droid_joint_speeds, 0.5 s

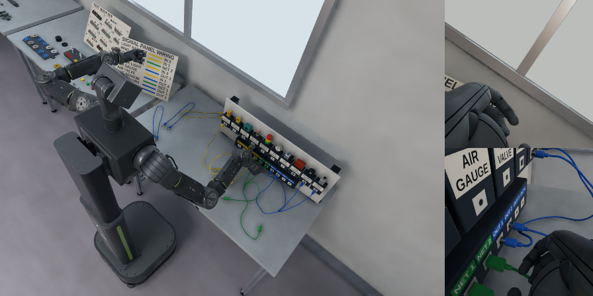R joints 25 29 -18 79 -1 -72 118, 618 -383 80, 59 17 -79, 2 -98 -19, 9, tips 14 25 90, 15 55 91, 5 37 61, -8 34 55, -18 33 50. L joints -47 73 49 114 100 -19 60, 505 401 388, 55 -79 -26, -82 -57 0, 14, tips 14 -21 90, 14 -58 91, 5 -37 62, -9 -33 56, -18 -33 50. Torso joints 799. Base. Camera -280 -700 1390, 51 33 -79, 66 -74 13

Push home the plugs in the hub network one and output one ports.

[0.05, -0.04, -0.01, -0.10, -0.02, 0.05, 0.00, 0.94, 0.000, 0.004, -0.001, 0.000, -0.007, 0.000, 0.002, 0.000, 0.001, 0.000, -0.002, 0.002, 0.000, 0.000, 0.000, 0.00, 0.00, 0.00, 0.00, 0.00, 0.00, 0.00, 0.83, 0.000, 0.000, 0.000, 0.000, 0.000, 0.000, 0.000, 0.000, 0.000, 0.000, 0.000, 0.000, 0.000, 0.000, 0.000, 0.000, 0.000, 0.000, 0.000]
